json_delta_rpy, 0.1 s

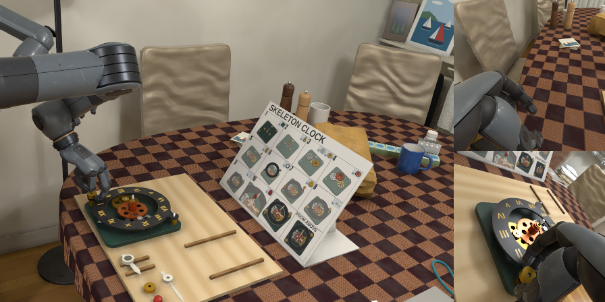R 402 -97 66, 1 -1 -100, 51 -86 2, 32, tips 16 23 123, 26 71 125, 6 71 125, -13 41 61. L 496 168 175, 18 -51 -84, -87 -48 11, 13, tips 16 -26 123, 25 -67 125, 6 -43 74, -13 -40 67. Base. Camera -12 -1092 736, 59 68 -44, 79 -61 11

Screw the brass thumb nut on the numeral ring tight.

{"right": {"rotation": {"roll": -0.2, "pitch": 0.3, "yaw": 11.7}, "grip": 0.32, "index": {"index_x": 0.2, "index_y": -1.0, "index_z": -0.1}, "ring": {"ring_x": 0.1, "ring_y": 0.1, "ring_z": 1.6}}, "left": {"grip": 0.14}}
